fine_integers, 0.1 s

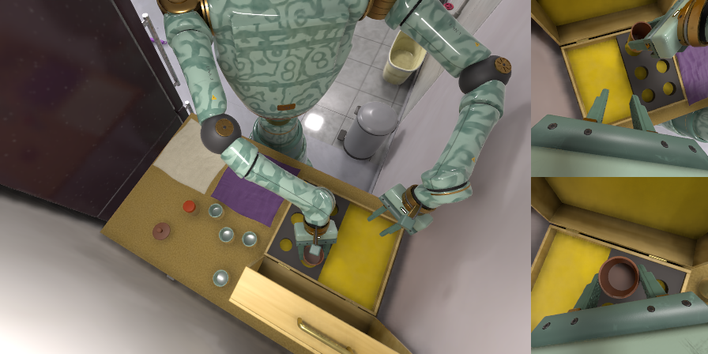R 603 19 98, 51 -3 -86, -5 -100 0, 61. L 556 193 200, 18 -36 -91, -90 -44 -1, 38. Base. Camera 656 -112 880, -38 2 -93, 12 99 -2
60330,1911,9842,30163,-810,8268,6079,55637,19293,19965,24374,-15306,5234,3808,0,0,0

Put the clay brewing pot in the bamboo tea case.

60468,2034,8684,30164,-809,8259,5200,55615,19218,19986,24374,-15315,5231,3808,1,0,-2
